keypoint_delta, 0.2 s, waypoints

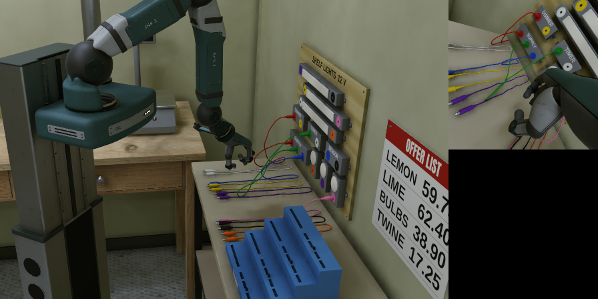R 67 718 1468, 8 99 -8, 82 -2 58, 17, tips 17 25 106, 17 69 108, 6 44 74. Base. Camera 854, 1 41 91, 100 -2 0

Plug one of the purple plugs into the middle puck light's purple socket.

R462528528535494472528493493t500500500i500500500m500500500 B500500500
